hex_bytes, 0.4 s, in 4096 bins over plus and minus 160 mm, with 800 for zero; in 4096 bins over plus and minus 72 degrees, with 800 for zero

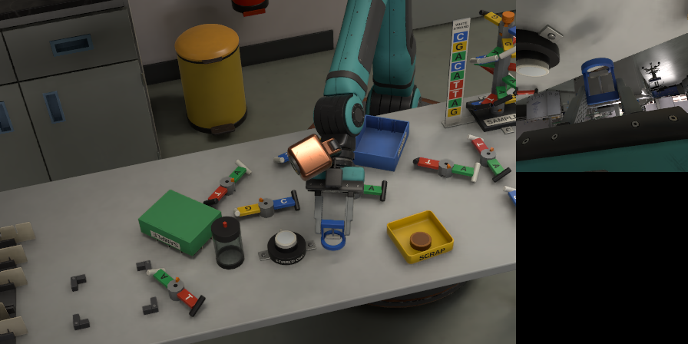R 47 1164 1164, -12 65 -75, 99 0 -16, 45. Camera 1253, -6 65 76, 100 9 0

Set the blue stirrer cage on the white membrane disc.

83849F74B6F87F8726A09
